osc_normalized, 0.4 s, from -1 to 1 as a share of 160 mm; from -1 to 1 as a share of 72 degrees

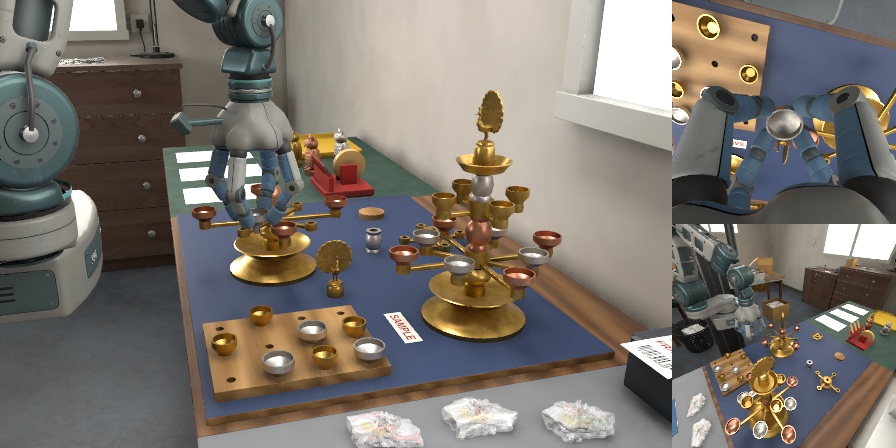R 395 8 171, 0 0 -100, 54 84 0, 35, tips 0 -27 157, 27 0 157, 0 28 157, -27 0 157. Base. Camera 270 -872 460, 25 91 -33, 96 -27 0

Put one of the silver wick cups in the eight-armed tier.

[0.416, 0.405, 0.046, 0.001, -0.004, 0.157, 0.75, 0.000, 0.000, 0.000, 0.000, 0.000, 0.000, 0.000, 0.000, 0.000, 0.000, 0.000, 0.000, 0.000, 0.000, 0.000]
